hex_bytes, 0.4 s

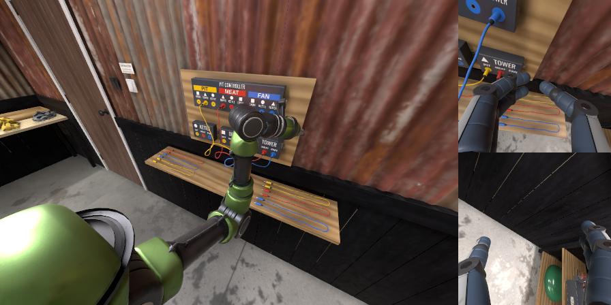R 378 778 110, 61 47 64, 67 -74 -9, 126, tips 0 -75 146, 12 74 147, -12 74 147. L 204 250 483, 45 52 73, 89 -19 -41, 14, tips 0 16 145, 12 -15 146, -12 -16 147. Base. Head 27 34. Camera 1515, 0 57 82, 100 0 0

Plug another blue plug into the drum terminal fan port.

7FC802800800800800000800800800800800800800800800503AD873EA5782A525E30800800800800800800800800800800800800800800
